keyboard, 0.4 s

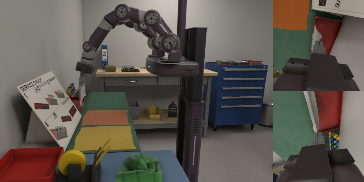R -354 271 1481, -26 97 -3, -96 -26 -11, 3. L -330 254 1297, -26 97 -2, -96 -26 -9, 2. Base. Camera 431, 0 22 97, 100 -1 0

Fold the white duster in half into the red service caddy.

R> a42 f4 s6 k1 j5 x2 L> a43 f4 s6 j5 x1
